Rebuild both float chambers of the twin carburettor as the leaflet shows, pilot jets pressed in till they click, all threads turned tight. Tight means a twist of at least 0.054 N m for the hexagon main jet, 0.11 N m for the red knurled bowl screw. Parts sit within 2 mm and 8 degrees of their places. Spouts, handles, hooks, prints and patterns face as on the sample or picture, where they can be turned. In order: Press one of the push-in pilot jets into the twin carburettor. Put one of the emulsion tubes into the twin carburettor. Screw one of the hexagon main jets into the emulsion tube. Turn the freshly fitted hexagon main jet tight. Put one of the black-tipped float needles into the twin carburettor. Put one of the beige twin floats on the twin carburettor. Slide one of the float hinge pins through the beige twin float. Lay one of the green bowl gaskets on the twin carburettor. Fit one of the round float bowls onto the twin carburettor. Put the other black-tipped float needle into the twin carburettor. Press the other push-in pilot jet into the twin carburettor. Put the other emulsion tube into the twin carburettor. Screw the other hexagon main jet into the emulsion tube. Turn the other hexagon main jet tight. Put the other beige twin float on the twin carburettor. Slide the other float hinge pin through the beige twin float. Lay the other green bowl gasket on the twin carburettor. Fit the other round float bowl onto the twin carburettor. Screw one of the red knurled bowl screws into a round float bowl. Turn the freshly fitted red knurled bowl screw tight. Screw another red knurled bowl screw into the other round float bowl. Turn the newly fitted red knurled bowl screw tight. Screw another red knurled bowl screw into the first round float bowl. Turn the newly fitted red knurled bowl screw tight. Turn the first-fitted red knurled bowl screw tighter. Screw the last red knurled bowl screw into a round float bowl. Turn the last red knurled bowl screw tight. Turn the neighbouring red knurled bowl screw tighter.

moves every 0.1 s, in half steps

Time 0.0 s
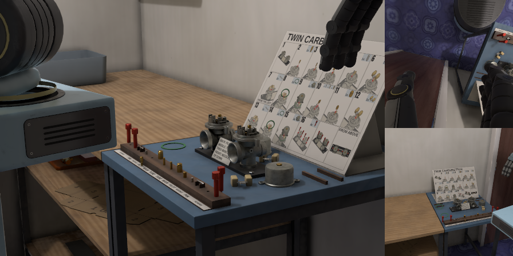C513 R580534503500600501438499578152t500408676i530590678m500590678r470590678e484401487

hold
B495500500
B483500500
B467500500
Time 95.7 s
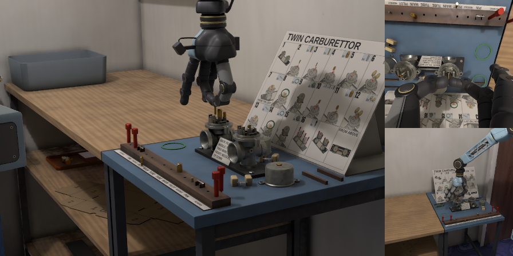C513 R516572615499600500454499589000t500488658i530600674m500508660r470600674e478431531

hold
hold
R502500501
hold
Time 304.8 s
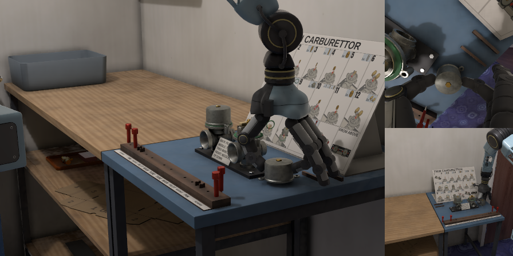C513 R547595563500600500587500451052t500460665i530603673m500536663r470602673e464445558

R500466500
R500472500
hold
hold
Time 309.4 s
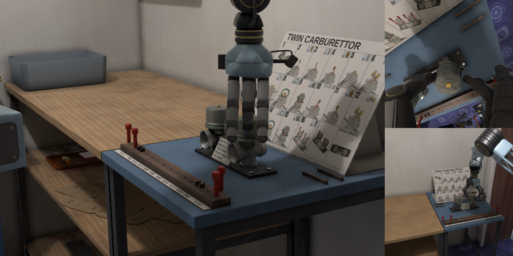C513 R534579587498600499490499400065t500455672i530611668m500543674r470610668e436449575

R500496500i500512491r500515489
R500488500t500500499i500511491m500500499r500511491
R501478498i500509493
R501468498r500505496
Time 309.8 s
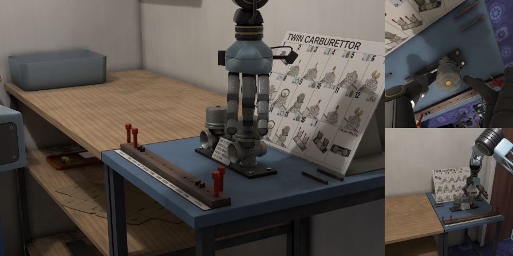C513 R534576586498600499490499400064t500455671i530623658m500543673r470623658e436447574

R500470500t500499500
R500482500
hold
hold
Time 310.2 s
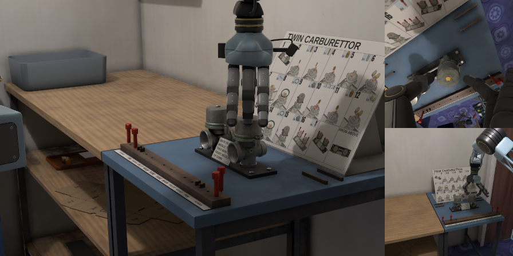C513 R534573587498600499490499400065t500455671i530624657m500543673r470625657e435445573

R500500500
R497498501t500502497m500498497
R489496509500498500500t500505492m500495492
R475492517500494500500t500508487m500492488e475496505
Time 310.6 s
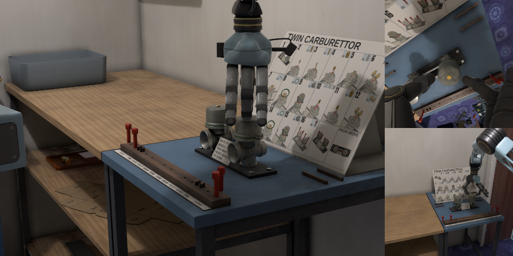C513 R533572587498600499491499400060t500457668i530624657m500540669r470625657e434445573

R446492537500488500500t500510490m500490491
R419494556500482500500t500508494m500490495
R403498567500478500500m500490498
R399500571500476500500t500503499m500490499e426486501
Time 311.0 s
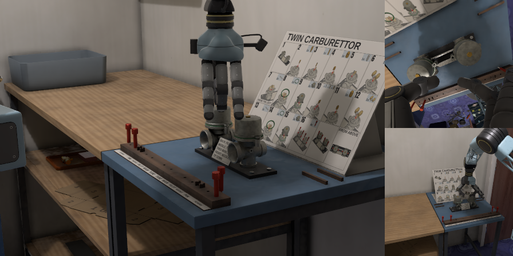C513 R517571599498600499504499400035t500468657i530624657m500527660r470625657e423442573

R399506571500476500500t500503501m500495500e427492504
R399508571500478500500t500505501m500495500e430494503
R399510571502478501500t500506501m500495500e435496500
R399510571502476501500m500496500e437498501
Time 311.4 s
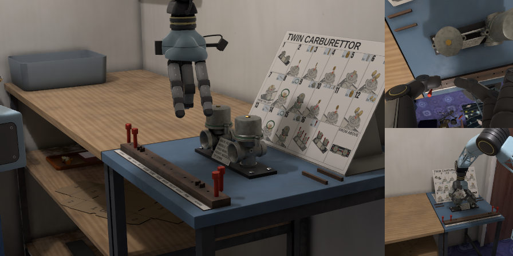C513 R497573613499600499520500402024t500473658i530624657m500520660r470625657e409441574

R399512571502476501500t500504500
R399514571500476500500t500504500
R400520569500478500500t500504500
R400522569502478501500t500500499m500499499
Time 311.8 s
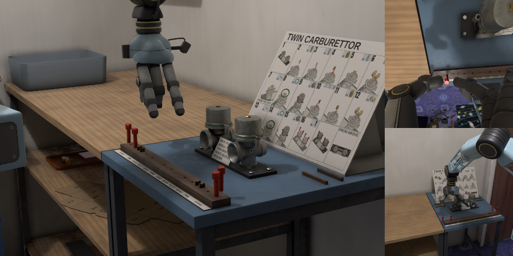C513 R479576625499600499534499406019t500476658i530624657m500519660r470625657e397442574

R411526562502480501500t500502498i500499501m500495498r500497503e451518507
R424528553502482501500t500502500i500500499m500499500r500499500
R448530536502488501500t500503499i500499501m500497499r500499501
R472524520502492501500t500502500i500501499m500502501r500501499
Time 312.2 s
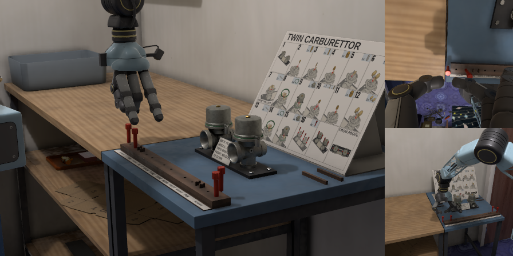C513 R463582636499600500545500411014t500479657i530622660m500516659r470621660e389445576

R491514508t500501500i500504496m500502501r500504496
Ri500503497r500503497
R500500500r500503497
Ri500503497r500504496
